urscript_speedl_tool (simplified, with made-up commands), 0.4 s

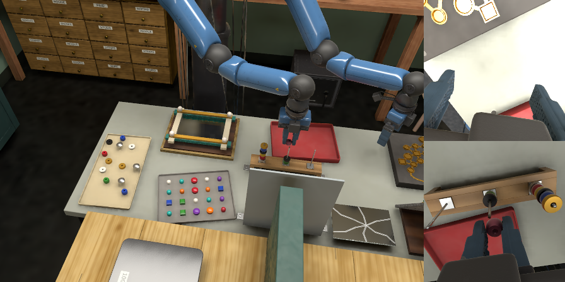R 263 909 853, 0 100 1, -99 -1 16, 21. L 628 941 911, 0 100 0, -71 0 -71, 94. Base. Camera 1078, 0 73 68, 100 0 0

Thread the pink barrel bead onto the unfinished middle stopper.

right: speedl(in_tool([0.008, -0.015, -0.003, 0.00, 0.00, 0.00]), a=5)
right: rq_move(222)
left: speedl(in_tool([0.000, 0.000, 0.000, 0.00, 0.00, 0.00]), a=5)
left: rq_move(0)
set_base([0.000, 0.000, 0.000])
